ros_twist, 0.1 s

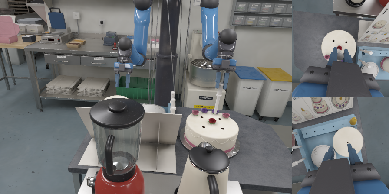R 475 -342 210, 35 -8 -93, -22 -98 0, 46. L 704 109 304, 39 -12 -92, -27 -96 1, 22. Base. Camera 1598 -309 696, -89 8 -44, 7 100 3

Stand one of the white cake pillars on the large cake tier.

right_twist: {linear: {x: 0.000, y: 0.000, z: 0.000}, angular: {x: 0.00, y: 0.00, z: 0.00}}
right_gripper: {position: 0.046}
left_twist: {linear: {x: 0.147, y: 0.079, z: -0.090}, angular: {x: -0.08, y: -0.03, z: 0.20}}
left_gripper: {position: 0.010}
cmd_vel: {linear: {x: 0.000, y: 0.000}, angular: {z: 0.00}}
